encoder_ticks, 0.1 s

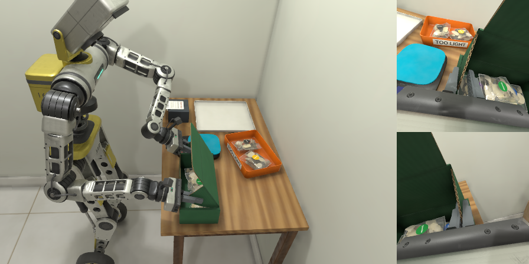R joints -10 17 9 110 -152 25 -7, 507 -328 131, 97 2 -23, 1 -100 -3, 2. L joints 73 -2 -109 91 -164 92 114, 482 -65 124, 85 7 -53, 10 -99 3, 20. Torso joints 469. Base. Camera 452 -982 971, 4 77 -63, 100 1 7
1932,2242,2155,3300,314,2337,1963,2,2874,2022,802,3084,182,3098,3346,20,469,0,0,2048

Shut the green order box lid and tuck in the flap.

1931,2241,2155,3298,315,2335,1963,0,2874,2022,803,3091,183,3105,3347,20,469,0,0,2048
